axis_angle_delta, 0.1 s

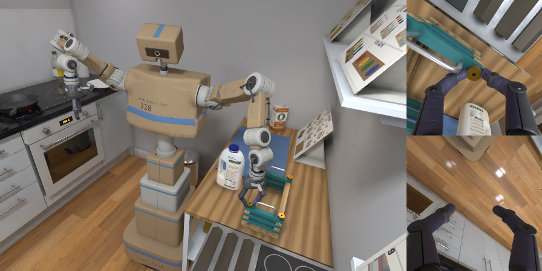R 294 -312 331, 1 0 -100, 80 61 0, 62, tips 0 -40 146, 0 39 147. L 339 550 130, -1 0 -100, 53 -85 0, 19, tips 0 18 146, 0 -18 147. Base. Camera 1076 544 837, -83 -24 -50, -32 94 7

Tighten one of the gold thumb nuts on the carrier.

right position: 0.0 0.0 0.0; rotation: -0.40 -0.91 -0.04 0.1; thumb: 0.0 0.0 0.0; index: 0.0 0.0 0.0
left position: 0.0 0.0 0.0; rotation: 0.87 -0.31 0.38 0.1; gripper: 0.4; thumb: 0.0 -1.4 -0.5; index: 0.0 1.8 -0.7
base: 0.0 0.0 0.0
